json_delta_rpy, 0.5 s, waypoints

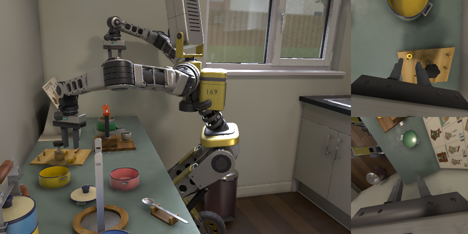R 459 -220 343, 0 0 -100, 99 13 0, 36. L 441 332 79, 0 0 -100, 99 -15 0, 33. Base. Camera -85 1312 465, 13 -96 -25, -99 -14 3

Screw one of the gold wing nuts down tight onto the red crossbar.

{"right": {"position": {"x": 0.0, "y": -0.1, "z": -0.1}}, "left": {"position": {"x": 0.3, "y": -0.1, "z": -56.4}, "rotation": {"roll": 0.0, "pitch": -0.1, "yaw": -0.2}}}
